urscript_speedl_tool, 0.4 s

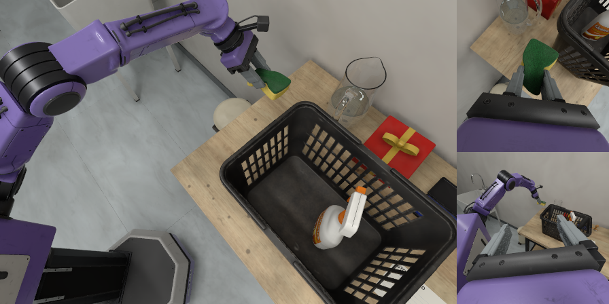R -319 276 -210, 35 22 91, 93 -23 -30, 94. L 25 575 449, 53 83 -17, -34 2 -94, 37. Camera 813, -10 92 38, 99 11 0

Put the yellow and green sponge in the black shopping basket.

speedl(in_tool([0.000, 0.000, 0.000, 0.00, 0.00, 0.00]), a=5) # right
rq_move(0) # right
speedl(in_tool([0.139, 0.159, -0.095, -0.13, -0.24, 0.23]), a=5) # left
rq_move(163) # left
